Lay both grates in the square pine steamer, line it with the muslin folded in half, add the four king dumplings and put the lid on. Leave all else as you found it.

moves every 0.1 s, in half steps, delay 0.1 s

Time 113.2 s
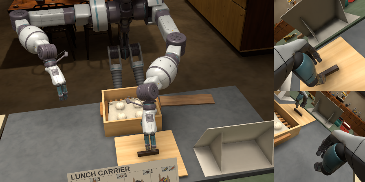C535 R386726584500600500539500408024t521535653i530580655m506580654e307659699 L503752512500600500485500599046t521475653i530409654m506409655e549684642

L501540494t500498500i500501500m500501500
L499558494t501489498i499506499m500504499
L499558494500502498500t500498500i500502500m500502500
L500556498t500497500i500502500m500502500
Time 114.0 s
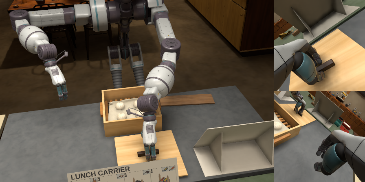C535 R386726584500600500539500408024t521535653i530580655m506580654e307659699 L503768510500600500486500599031t522466652i530416654m506414654e541693642

Lt500504501
Lt500502501m500500501
Lt500497501i500502501m500504500
Lm500505500
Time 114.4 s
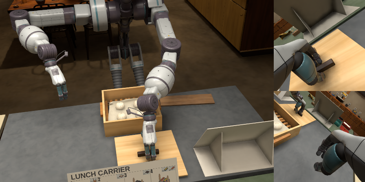C535 R386726584500600500539500408024t521535653i530580655m506580654e307659699 L503768511500600500486500599033t521468653i530415654m506415655e541693642

Lt500495500i500504500m500505500
Lt500494500i500506500m500505500
Lt500494500i500506500m500505500
Lt500494500i500506500m500505500
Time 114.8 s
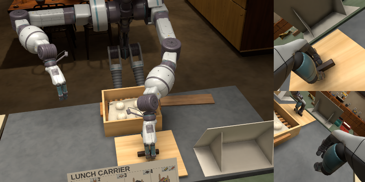C535 R386726584500600500539500408024t521535653i530580655m506580654e307659699 L503767511500600500486500599024t521465654i530419655m506421655e541693642

Lt500493499i500506500m500505500
Lt500497499i500506500m500505500
Li500506500m500505500
Li500507499m500501499
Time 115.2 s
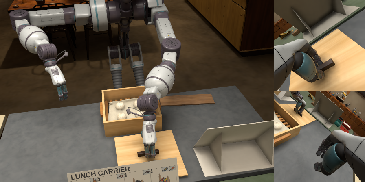C535 R386726584500600500539500408024t521535653i530580655m506580654e307659699 L503767511500600500486500599016t521463654i530425655m506427655e541693642

Li500508499
Li500507499
L502506500t501491498i500505498m500503500
Lt502481495i500510496m500506499
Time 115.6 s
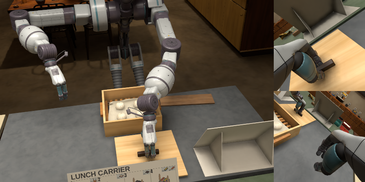C535 R386726584500600500539500408024t521535653i530580655m506580654e307659699 L503767510500600500486500599015t521464654i530429656m506427654e541693642

Lt503471491i499516493m500509497
Lt503470489i499518492
Lt503470490m501509496
Li499518493
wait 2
L504488497
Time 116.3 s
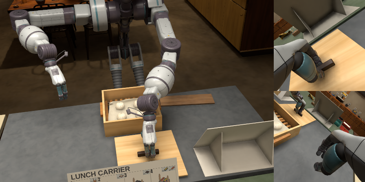C535 R386726584500600500539500408024t521535653i530580655m506580654e307659699 L503767511500600500486500599012t521462654i529430655m506429654e541693642

L503466493e505476495
L504432489e507458493
L502404489e507450493
L501390494e513448494
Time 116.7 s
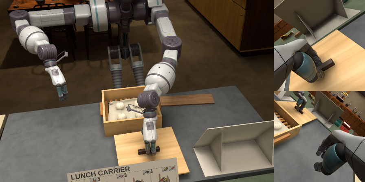C535 R386727584500600500539500408024t521535653i530580655m506580654e307659699 L504759509500600500486500599012t521461654i529429655m506429654e542689642

L496392503e522448496
L493402521e545448503
L489418544e566454509
L482452574e582472517
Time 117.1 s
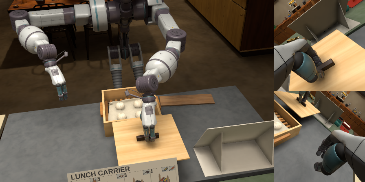C535 R386726584500600500539500408024t521535653i530580655m506580654e307659699 L503737512501600500486500599012t521461654i529429655m506429654e548678641

L473484596e587490524
L471500604e579496525
L471502606e567496523
L469500607e557496523
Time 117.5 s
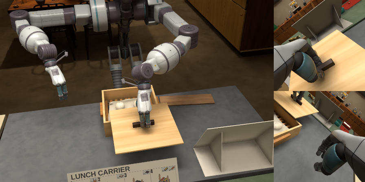C535 R386726584500600500539500408024t521535653i530580655m506580654e307660699 L497734531501600499486501599012t521461654i529429655m506429654e566674646

L467504607e548500522
L469504607e542500519
L471504606t502472490i501519492m500510495e537500518
L469502607e531500517
